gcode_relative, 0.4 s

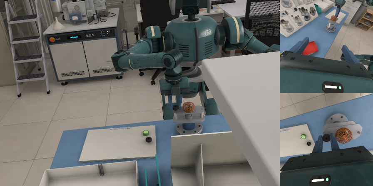R 533 -181 119, -1 1 -100, 3 100 1, 24. L 463 206 205, 32 -83 -46, -94 -34 -4, 110. Camera 1476 -317 719, -88 0 -48, 6 99 -10

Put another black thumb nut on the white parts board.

T1 G91 G1 X-0.8 Y0.3 Z0.7 A-0.1 B-0.4 C12.7 S20.1
